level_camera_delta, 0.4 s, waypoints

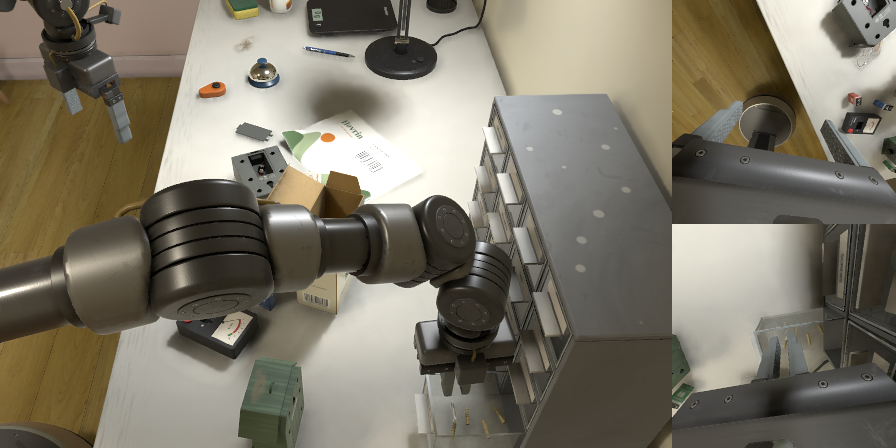R 153 748 420, 3 100 0, 99 -3 10, 12. L -368 601 792, 0 100 0, 79 0 -61, 110. Camera 826, 0 73 69, 100 0 0

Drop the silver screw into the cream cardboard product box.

R501532500500500500500 L500532500
